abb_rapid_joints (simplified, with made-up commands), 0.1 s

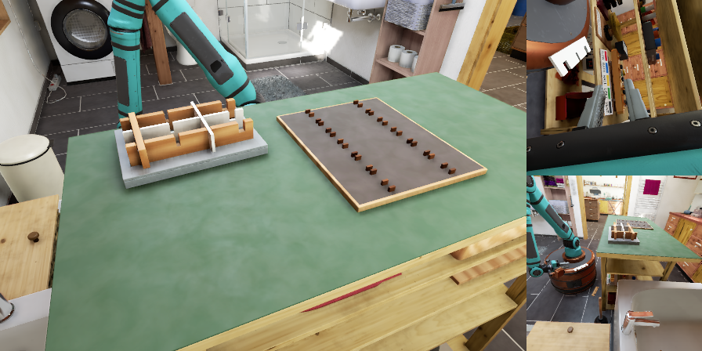R joints 78 28 141 35 86 -80, 248 -257 559, 40 89 -22, 16 16 97, 28. Base. Camera 1261 112 1253, -79 -4 -62, -5 100 0
MoveAbsJ [77.7,28.5,141.4,35.4,85.7,-79.7], v10, fine, tool0;
g_MoveTo 28.0;
Set_base [0.0,0.0,0.0];

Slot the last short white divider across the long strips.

MoveAbsJ [77.8,40.5,138.9,33.1,86.5,-88.2], v500, fine, tool0;
Set_base [0.0,0.1,0.0];
